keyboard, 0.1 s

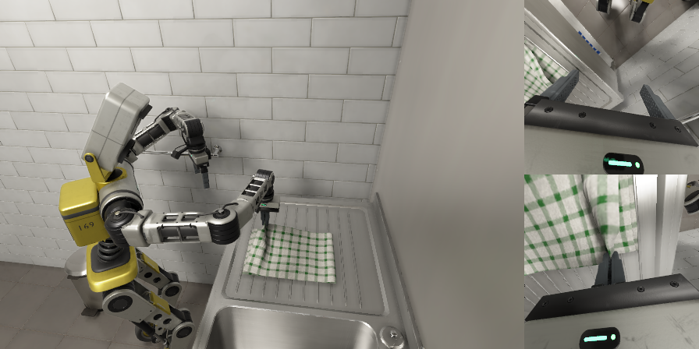R -8 809 900, 0 100 0, -99 0 15, 3. L -252 644 980, 0 100 0, -45 0 89, 110. Camera 881, -1 54 84, 100 3 0

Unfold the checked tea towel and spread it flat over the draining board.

R> r1 x3
